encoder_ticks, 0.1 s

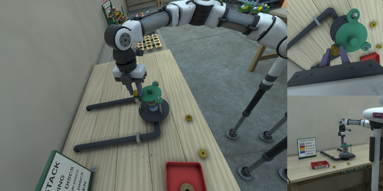R joints 22 110 -93 72 110 -93 148, 825 162 178, 0 0 -100, -99 14 0, 28. Torso joints 569. Base. Camera 673 526 534, 23 -68 -70, -97 -14 -19
2295,3299,985,2864,3299,993,3734,28,569,0,0,2048

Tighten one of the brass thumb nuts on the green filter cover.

2296,3299,986,2866,3299,993,3738,43,569,0,0,2048
